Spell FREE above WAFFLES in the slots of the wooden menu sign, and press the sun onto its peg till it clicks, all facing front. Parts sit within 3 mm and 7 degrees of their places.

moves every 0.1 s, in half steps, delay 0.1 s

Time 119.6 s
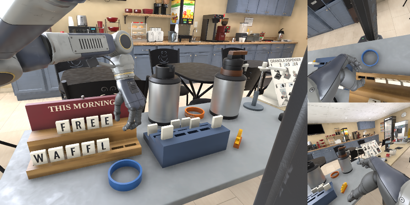C523 R616529340448558562559472576096t515488623i521606624m504606625r487607622l472604602e561539268 L477568374469594512423468555030t515476624i524431625m506431625r490459564l479461558e422512331

L568498513504442495500r500501501
L565496516505442498500r500501501
L561496519505440498500r500501501
L558498522503440497500
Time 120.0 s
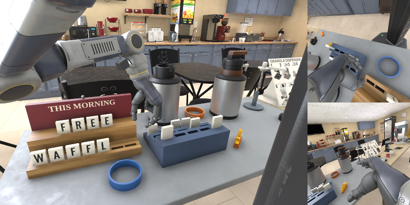C523 R616529340448558562559472576096t515488623i521606624m504606625r487607622l472604602e561539268 L492567378469595500406470516030t515476624i524431625m506431625r490460565l479461559e428519332

L555498525503440497500r500500501
L552496526505440498500
L551496528507442498500
L551496530506442500500
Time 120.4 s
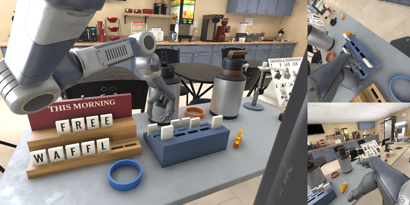C523 R616529340448558562559472576096t515488623i521606624m504606625r487607622l472604602e561539268 L504567383474596489408472472030t515476624i524431625m506431625r490460566l479461559e436526334

L549496534504440500500e536514522
L547498535504440500500e537510527
L546498537506440500500
L544496541506440502500
